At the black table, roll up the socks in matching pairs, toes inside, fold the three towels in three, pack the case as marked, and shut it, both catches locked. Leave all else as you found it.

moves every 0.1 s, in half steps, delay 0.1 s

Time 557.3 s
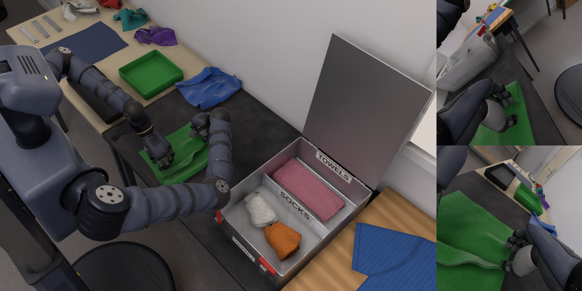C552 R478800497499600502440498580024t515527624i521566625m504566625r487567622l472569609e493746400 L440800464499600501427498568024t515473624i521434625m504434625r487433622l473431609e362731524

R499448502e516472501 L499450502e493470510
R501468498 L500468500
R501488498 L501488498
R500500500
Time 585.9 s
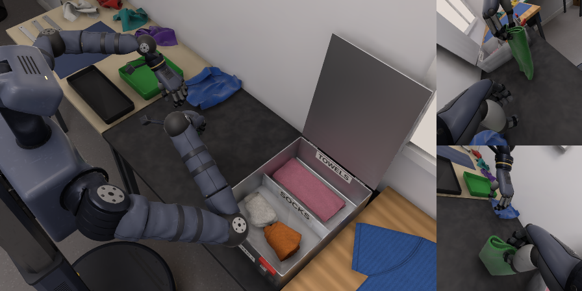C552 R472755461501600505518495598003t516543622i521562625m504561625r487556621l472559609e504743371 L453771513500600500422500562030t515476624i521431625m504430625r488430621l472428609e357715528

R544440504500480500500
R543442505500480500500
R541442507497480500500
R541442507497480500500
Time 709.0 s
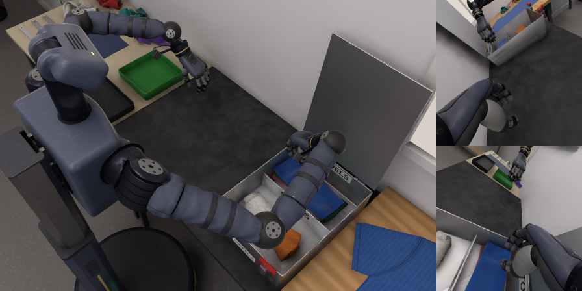C552 R558769448499600503455496589024t515527624i521567625m504566625r487567622l473569609e526735366 L473770531500600500422500562030t515476624i521431625m504431625r488430622l472429610e378709546

R469450478496512499500
R472452481496512499500
R482470487
Re501486488
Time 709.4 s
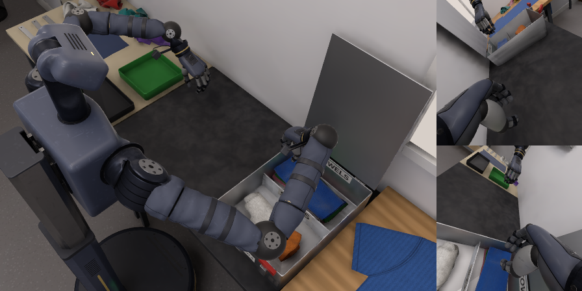C552 R552758443500600500463500593024t515527624i521567625m504566625r487567622l473569609e525731358 L473770531500600500422500562030t515476624i521431625m504431625r488430622l472429610e378709546

R500500500500500500500
hold
R502500494 L499498494t500495500i500504500m500504500r500505499l500504500
R514498466 L498494467497502498500t500494500m500505500r500506500l500505500
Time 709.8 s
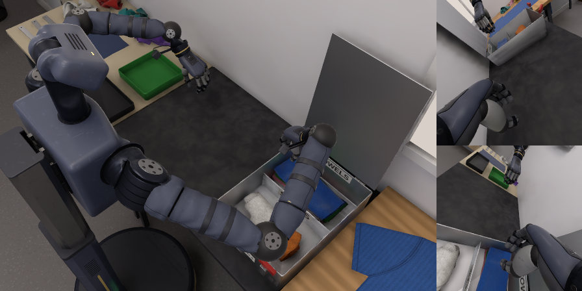C552 R552758443500600500463500593024t515527624i521567625m504566625r487567622l473569609e526729356 L473770531500600500422500562030t515476624i521431625m504431625r488430622l472429610e378709546

R526496435 L499490438495504494500t500494500i500505500m500505500r500506500l500505500
R534494416500498500500 L500488422493504493500t500495500i500505500m500505500r500505500l500505500
R535494415 L502486421493504493500i500505500m500504500
R535496417 L500488422493504493500t500495498i500503499m500502499
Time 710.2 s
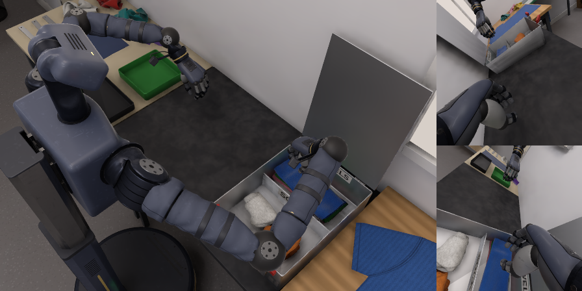C552 R557757429500600500462500592024t515527624i521567625m504566625r487567622l473569609e524727349 L473768518504600497423505564016t515468625i521438625m504438625r488438622l472436610e377709547

R534496419499498502500 L499490424493504493500t500499500i500501500m500501500e504490501
R534496419 L499490424493504493500t500496499i500502500m500502500e510492500
R533496418500498500500 L499488424493504493500t501492498i500504499m500503499
R534494416 L499488424493504493500t500501500i500500501m500501500
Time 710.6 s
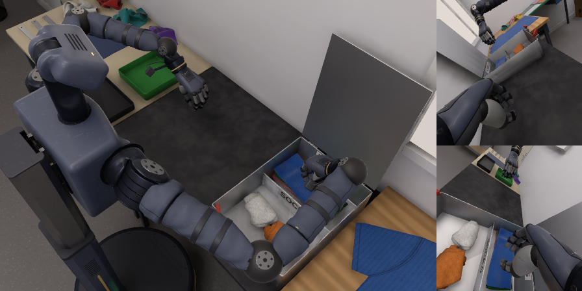C552 R565756412500600500461500592024t515527624i521567625m504566625r487567622l473569609e521723341 L473766501509599492426512566009t515464624i521441625m504440625r488439622l472437610e378708547

R533494418498498499500 L499488424493504493500i500498500m500499500
R535496422 L500488422493504493500i500498501
R535496425 L502490423493502493500
R534496426 L508494422493502493500e541490494
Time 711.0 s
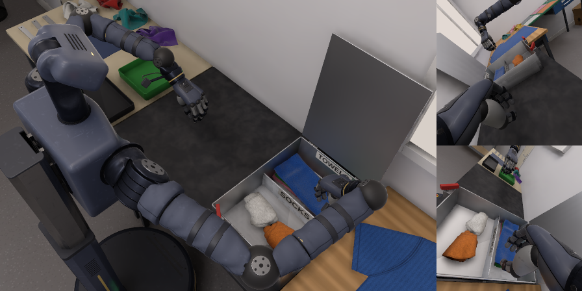C552 R572755395500600500460500592024t515527624i521567625m504566625r487567622l473569609e519719336 L474763485514598487428519567011t515466624i521440626m504440625r488439622l472437610e382708546

R534496426 L514498420493504493500e553494491
R535496425 L517500419495504494500e557504488
R535494425 L519500420492502494500e556516486
R534496426 L519500420492502494500e554520486
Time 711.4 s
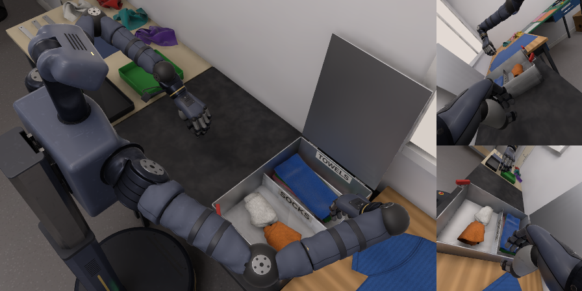C552 R580754379500600500460500592024t515527624i521567625m504566625r487567622l473569609e519717337 L477763468518597482431526567011t515466624i521440626m504440625r488439622l472437610e392707545

R534496426 L518500422493502493500
R534494431 L516500424493502493500
R531496434 L516500428495502494500
R519496455 L516500428495502494500
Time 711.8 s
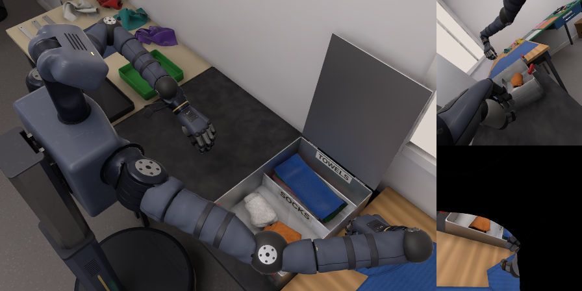C552 R588753363500600501460499592024t515527624i521567625m504566625r487567622l473569609e524716344 L481763451522595477433532567011t515466624i521440626m504440625r488439622l472437610e404714541

L516500424493502493500
L516500421493502493500
L518500422493502493500
L513500443495500494500
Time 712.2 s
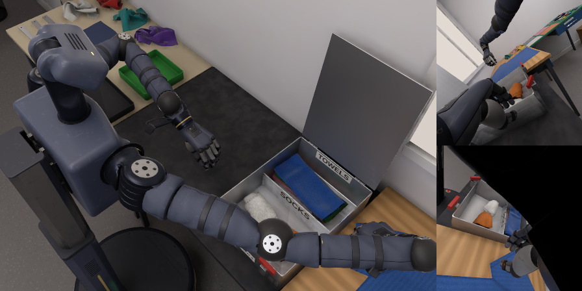C552 R589753360500600500460500592024t515527624i521567625m504566625r487567622l473569609e527712349 L485763434526592472436538567011t515466624i521440626m504440625r488439622l472437610e414725534

hold
hold
R499498502
hold
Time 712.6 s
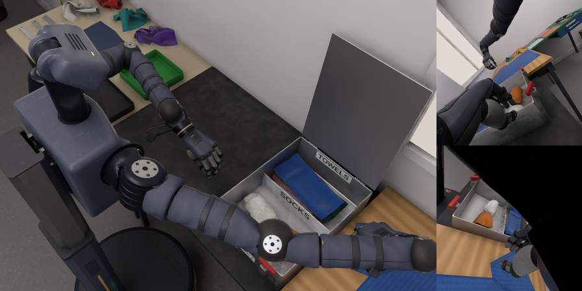C552 R589753359500600500460500592024t515527624i521567625m504566625r487567622l473569609e527712349 L487763429528591471436541566011t515466624i521440626m504440625r488439622l472437610e418731529

L501500498
R499506502 L519508479507502505500
R495512507500500497500 L541518455512504511500
R493518507497500493500 L555524438516506516500e591464432
